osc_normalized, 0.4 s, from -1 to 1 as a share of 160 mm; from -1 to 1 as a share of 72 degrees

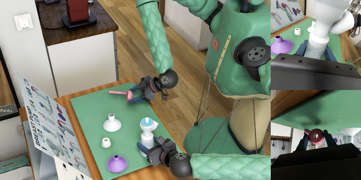R 639 132 54, 75 -32 -58, 21 95 -25, 53. L 646 440 73, 39 -88 -27, -91 -41 -1, 54. Camera 854 1265 1041, -16 -76 -64, -97 22 -2

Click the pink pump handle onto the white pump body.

[-0.005, 0.082, 0.347, -0.186, 0.094, 0.187, 0.24, -0.031, -0.081, 0.035, -0.001, 0.002, 0.079, 0.20]
